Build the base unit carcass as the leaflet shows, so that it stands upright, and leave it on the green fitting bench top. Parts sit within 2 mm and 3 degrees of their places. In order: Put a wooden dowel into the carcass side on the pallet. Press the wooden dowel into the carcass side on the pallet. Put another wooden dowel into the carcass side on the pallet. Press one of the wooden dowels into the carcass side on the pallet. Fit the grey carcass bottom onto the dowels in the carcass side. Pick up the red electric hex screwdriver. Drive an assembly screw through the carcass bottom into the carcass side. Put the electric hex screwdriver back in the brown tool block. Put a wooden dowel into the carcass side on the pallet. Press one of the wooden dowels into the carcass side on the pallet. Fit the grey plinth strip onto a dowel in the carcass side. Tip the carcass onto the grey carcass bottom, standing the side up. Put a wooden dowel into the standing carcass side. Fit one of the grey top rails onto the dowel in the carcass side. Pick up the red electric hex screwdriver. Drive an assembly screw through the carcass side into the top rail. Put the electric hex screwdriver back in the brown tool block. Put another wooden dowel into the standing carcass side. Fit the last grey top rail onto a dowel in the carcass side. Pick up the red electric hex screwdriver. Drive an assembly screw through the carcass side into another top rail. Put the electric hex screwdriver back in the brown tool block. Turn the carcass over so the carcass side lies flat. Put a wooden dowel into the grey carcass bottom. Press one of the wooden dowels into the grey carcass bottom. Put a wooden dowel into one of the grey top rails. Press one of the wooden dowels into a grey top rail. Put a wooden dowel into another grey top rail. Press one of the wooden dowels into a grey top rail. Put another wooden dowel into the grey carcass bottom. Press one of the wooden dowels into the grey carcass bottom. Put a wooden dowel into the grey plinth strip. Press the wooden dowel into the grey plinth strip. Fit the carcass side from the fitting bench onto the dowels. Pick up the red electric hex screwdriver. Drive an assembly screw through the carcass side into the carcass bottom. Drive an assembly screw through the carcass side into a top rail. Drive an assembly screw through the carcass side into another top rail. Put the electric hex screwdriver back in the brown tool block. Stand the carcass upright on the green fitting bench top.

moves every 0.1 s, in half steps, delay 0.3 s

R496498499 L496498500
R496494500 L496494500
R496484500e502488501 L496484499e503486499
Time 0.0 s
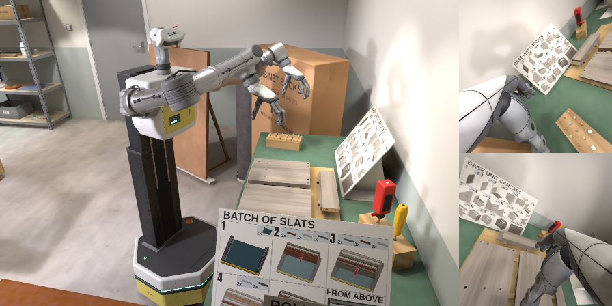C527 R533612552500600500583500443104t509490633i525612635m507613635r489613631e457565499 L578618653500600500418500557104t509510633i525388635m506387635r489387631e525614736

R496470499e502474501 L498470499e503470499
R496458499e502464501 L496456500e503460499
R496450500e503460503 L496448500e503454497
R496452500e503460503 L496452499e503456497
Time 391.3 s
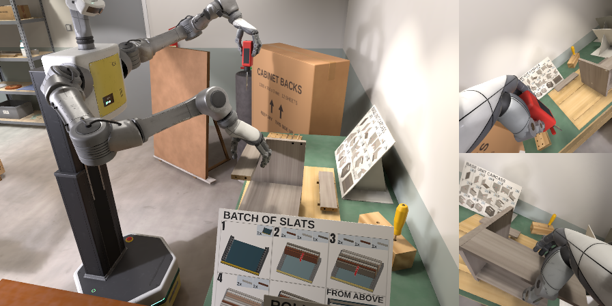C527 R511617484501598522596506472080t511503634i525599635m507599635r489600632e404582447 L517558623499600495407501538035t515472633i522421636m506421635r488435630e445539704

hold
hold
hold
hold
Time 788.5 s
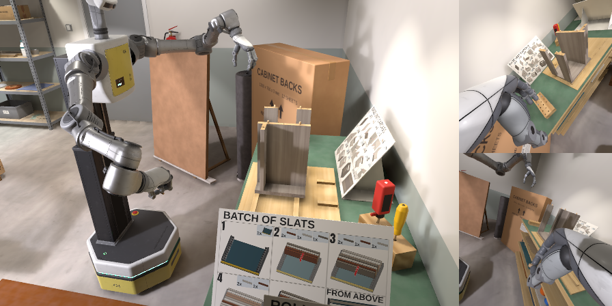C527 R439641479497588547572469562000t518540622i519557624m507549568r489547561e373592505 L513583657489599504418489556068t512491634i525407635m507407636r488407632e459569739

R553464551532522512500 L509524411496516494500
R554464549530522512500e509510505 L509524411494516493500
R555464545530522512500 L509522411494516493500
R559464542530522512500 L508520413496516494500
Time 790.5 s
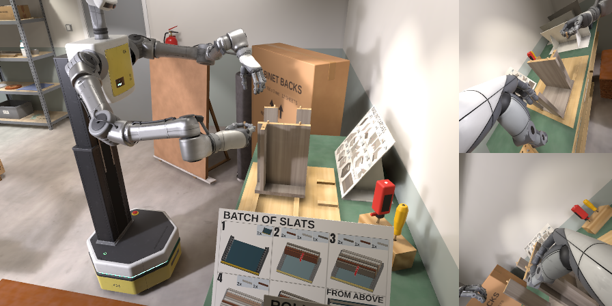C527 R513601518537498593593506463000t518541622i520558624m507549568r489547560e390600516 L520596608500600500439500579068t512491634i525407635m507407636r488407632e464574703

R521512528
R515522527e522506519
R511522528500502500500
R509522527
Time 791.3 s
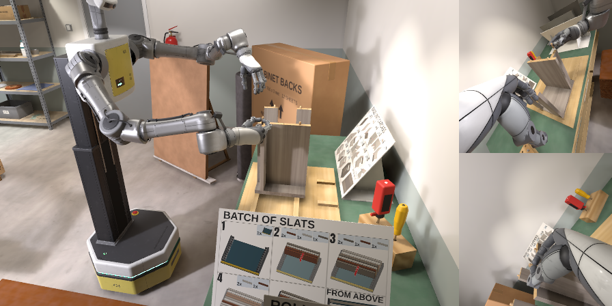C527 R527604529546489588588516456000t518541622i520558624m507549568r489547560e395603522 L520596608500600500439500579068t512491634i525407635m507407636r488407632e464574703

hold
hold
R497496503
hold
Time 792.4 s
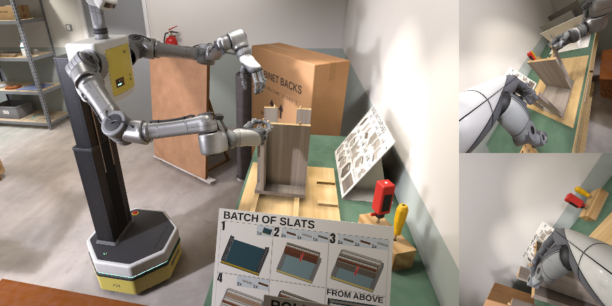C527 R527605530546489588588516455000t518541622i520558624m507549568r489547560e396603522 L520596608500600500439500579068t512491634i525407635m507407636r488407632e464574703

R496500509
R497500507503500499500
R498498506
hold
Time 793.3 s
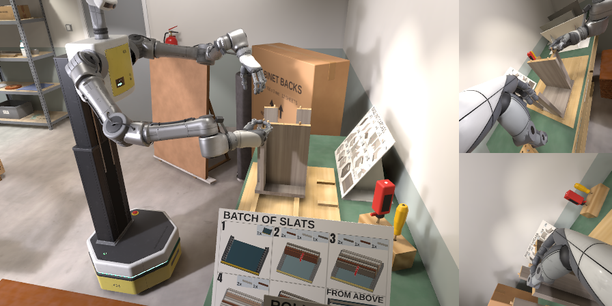C527 R527606531546485587588516456000t518541622i520558624m507549568r489547560e396606524 L520596608500600500439500579068t512491634i525407635m507407636r488407632e464574703

hold
R499500504
R499500504
R496502505
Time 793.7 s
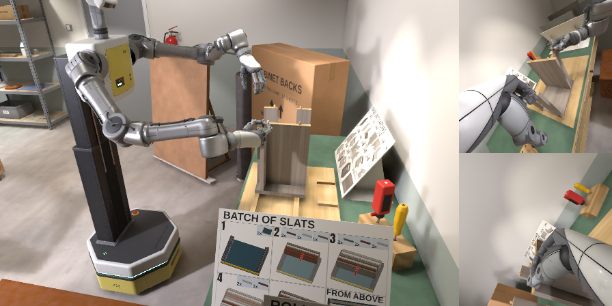C527 R527607532546485587588516456000t518541622i520558624m507549568r489547560e396606524 L520596608500600500439500579068t512491634i525407635m507407636r488407632e464574703

L499498504
R499504504
hold
hold
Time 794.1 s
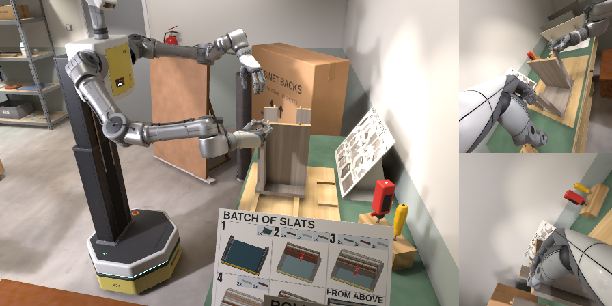C527 R527607532546485587588516456000t518541622i520558624m507549568r489547560e396606524 L520596608500600500439500579068t512491634i525407635m507407636r488407632e464574703

hold
hold
hold
R496498505
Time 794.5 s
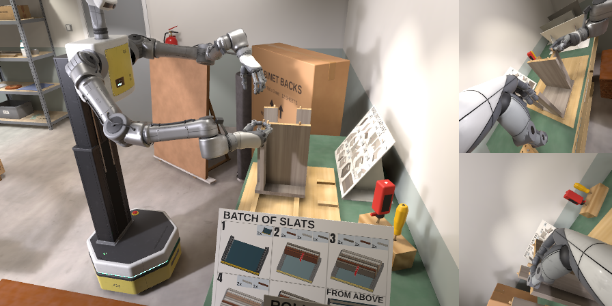C527 R527608532546485587588516456000t518541622i520558624m507549568r489547560e396606524 L520596608500600500439500579068t512491634i525407635m507407636r488407632e464574703

R496496505
hold
R497494503503500499500
R497494503506500496500
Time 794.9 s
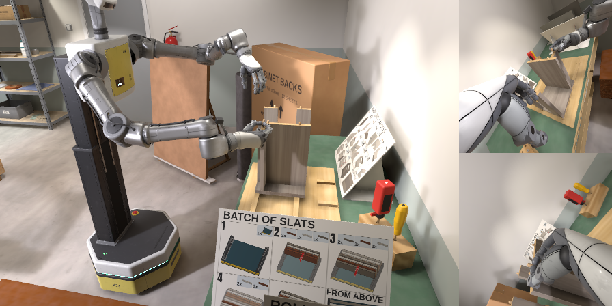C527 R527608532546485587588516456000t518541622i520558624m507549568r489547560e396606524 L520596608500600500439500579068t512491634i525407635m507407636r488407632e464574703

R498496506507500492500
R498498506510500491500
R498498506511500494500
R498498506506500496500
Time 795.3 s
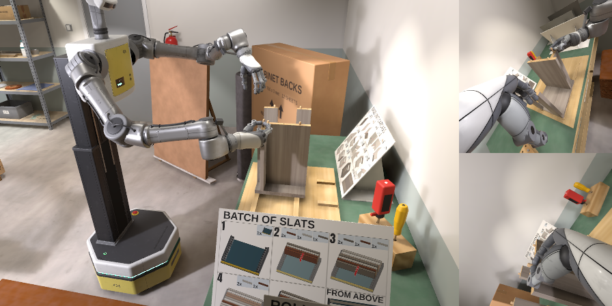C527 R527607531546481587589515457000t518541622i520558624m507549568r489547560e397608526 L520596608500600500439500579068t512491634i525407635m507407636r488407632e464574703

hold
hold
hold
hold
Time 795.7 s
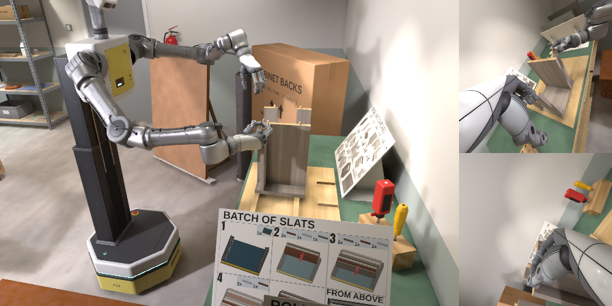C527 R527607531545476586589514457000t518541622i520558624m507549568r489546559e397610528 L520596608500600500439500579068t512491634i525407635m507407636r488407632e464574703

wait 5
R498496506
R498494506495500502500
R499494508487500506500
R499492508484500509500
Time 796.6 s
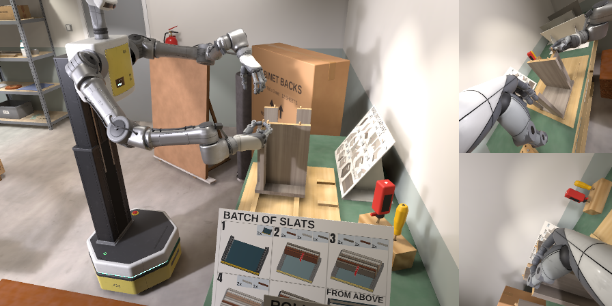C527 R527607531545475586589514457000t518541622i520558624m507549568r489546559e398610528 L520596608500600500439500579068t512491634i525407635m507407636r488407632e464574703

R499492508484500509500
R496492509487500506500
R497494507492500505500
hold
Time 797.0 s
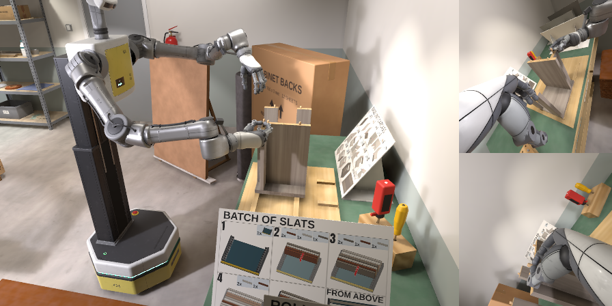C527 R528607532546487588588515456000t518541622i520558624m507549568r489547560e396606524 L520596608500600500439500579068t512491634i525407635m507407636r488407632e464574703

hold
R498496506498500499500
hold
hold
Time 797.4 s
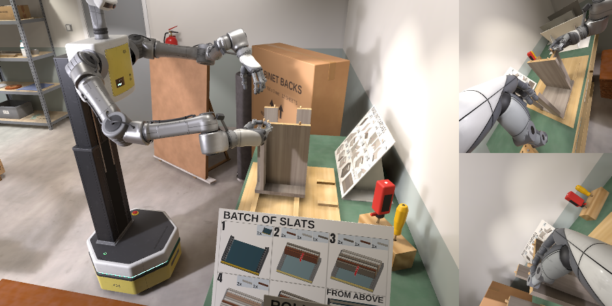C527 R528607533546492588588515455000t518541622i520558624m507549568r489547560e395605523 L520596608500600500439500579068t512491634i525407635m507407636r488407632e464574703

R496498505
hold
R498500506
hold
R498500506
R497500503
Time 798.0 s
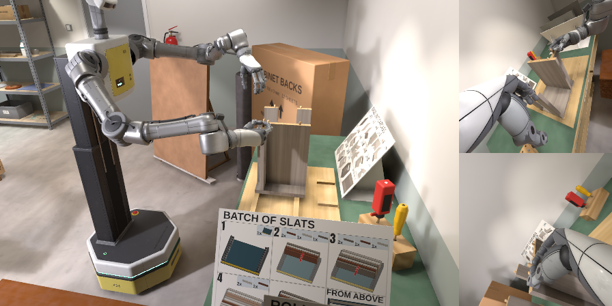C527 R527608533546492588588515455000t518541622i520558624m507549568r489547560e395605523 L520596608500600500439500579068t512491634i525407635m507407636r488407632e464574703

hold
hold
hold
hold
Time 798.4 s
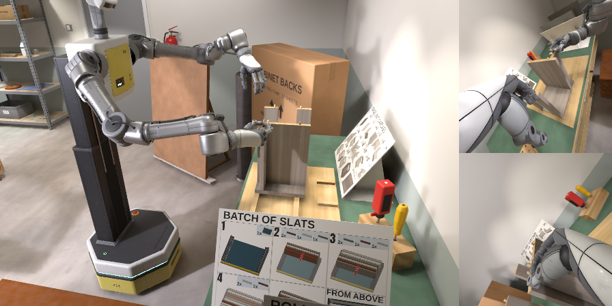C527 R527608533546492588588514455000t518541622i520558624m507549568r489547560e396605523 L520596608500600500439500579068t512491634i525407635m507407636r488407632e464574703

R497496503
R496498500
hold
R496498500
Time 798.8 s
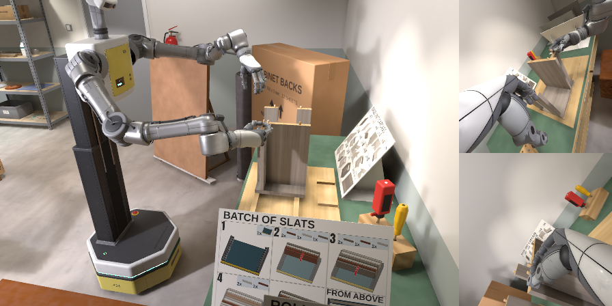C527 R527608533546492588588515455000t518541622i520558624m507549568r489547560e396605523 L520596608500600500439500579068t512491634i525407635m507407636r488407632e464574703

R496496499
hold
hold
hold
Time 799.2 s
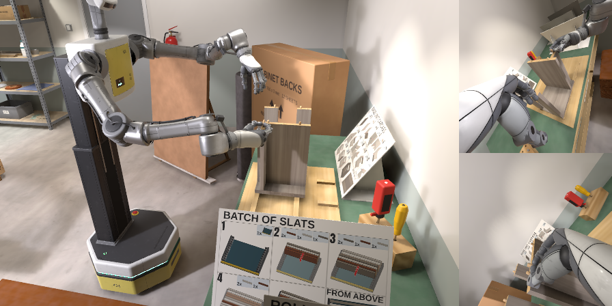C527 R527609532546492588588515455000t518541622i520558624m507549568r489547560e396605523 L520596608500600500439500579068t512491634i525407635m507407636r488407632e464574703

hold
R495498502
hold
R496500500
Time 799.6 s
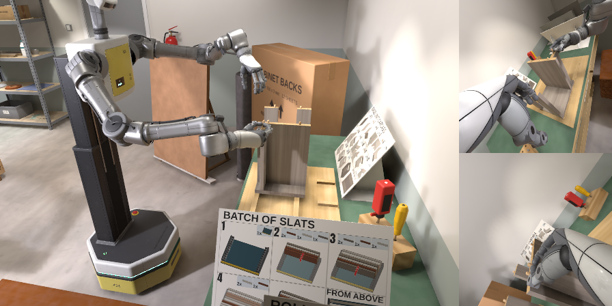C527 R527609532546492588588515455000t518541622i520558624m507549568r489547560e396605523 L520596608500600500439500579068t512491634i525407635m507407636r488407632e464574703

hold
R497502501
hold
hold
R497502503
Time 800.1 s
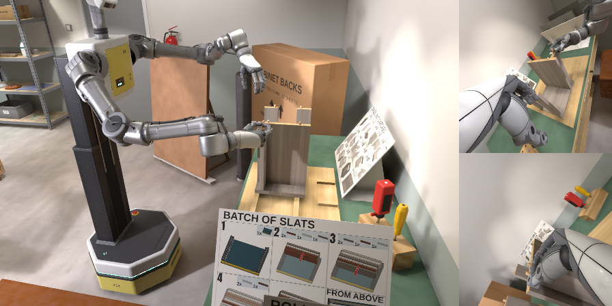C527 R527609532546492588588514455000t518541622i519558625m507549568r489547560e396605523 L520596608500600500439500579068t512491634i525407635m507407636r488407632e464574703

hold
hold
hold
Rt502505498i501495497
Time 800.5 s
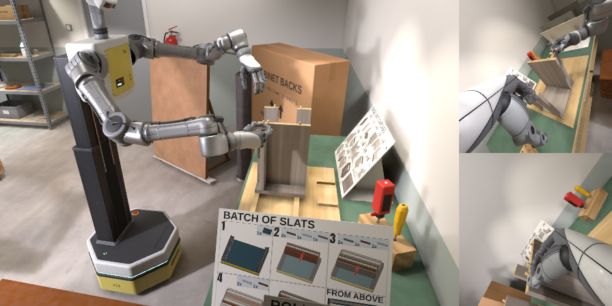C527 R527609531546492588588514455000t518541622i519558625m507549568r489547560e396605523 L520596608500600500439500579068t512491634i525407635m507407636r488407632e464574703

Rt500502499i500498499
Rt500499500i500501500
R497498503
Rt500498500i500502500
Rt500498500i500502500
Rt499496500i499504500m500500501r500499501
Rt499493500i499508499m500499506r500498505
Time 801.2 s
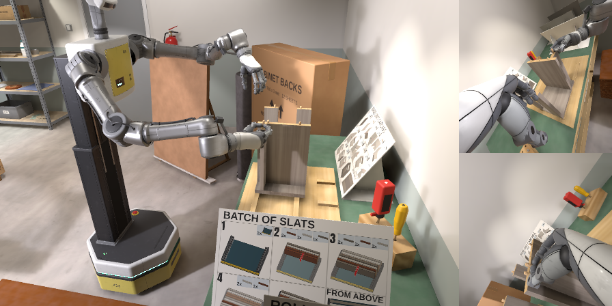C527 R527610531546492588588515455000t518540622i520559625m507549568r489547560e396606523 L520596608500600500439500579068t512491634i525407635m507407636r488407632e464574703

Rm500498508r500499507
Rm500498508r500500507
Rt500500501m499499506r500499506
Rr500498504
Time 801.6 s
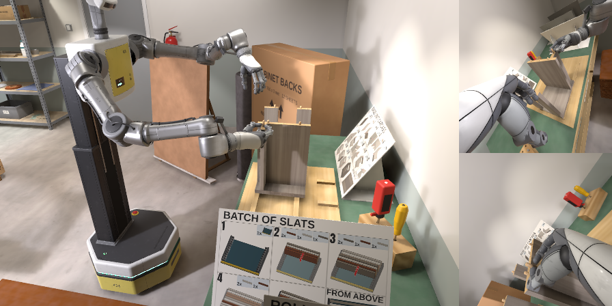C527 R527610531546492588588515455007t517534622i519566624m507548573r489545564e396606523 L520596608500600500439500579068t512491634i525407635m507407636r488407632e464574703

Rm500500502r500499503
hold
Rm500501501r500500501
R497496503
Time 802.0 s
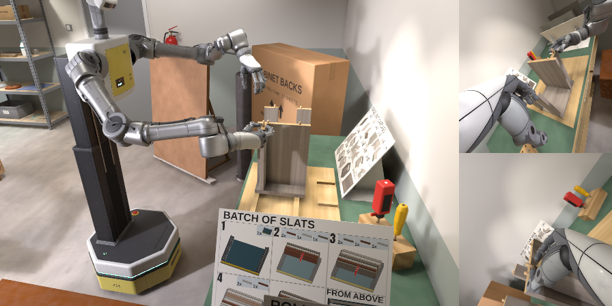C527 R527610531546492588588515455007t517534623i518568624m507546579r489544571e396606523 L520596608500600500439500579068t512491634i525407635m507407636r488407632e464574703

R492492493
R486484482e503484493
R481470478
R483454478
R484452481
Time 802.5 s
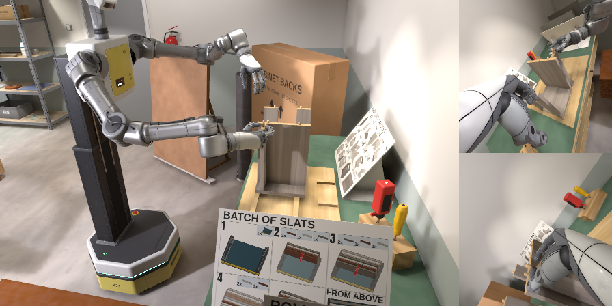C527 R526608529546492588588515455008t517534623i518568624m507547580r489543571e395604522 L520596608500600500439500579068t512491634i525407635m507407636r488407632e464574703

R488460487
R493476495
hold
hold
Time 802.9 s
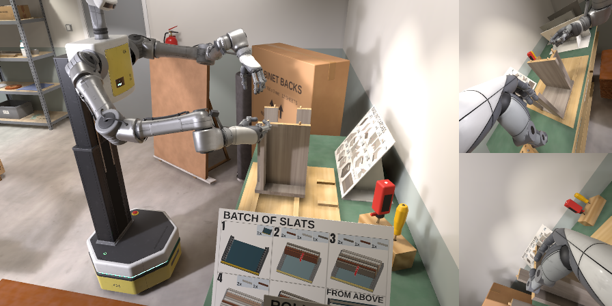C527 R523600524546492588588515455008t517534623i518568624m507547580r489543571e392600517 L520596608500600500439500579068t512491634i525407635m507407636r488407632e464574703

hold
Rt500499500
R495496502t499496503i499505505
Rt496485510i497519511
Rt494469512i498534511
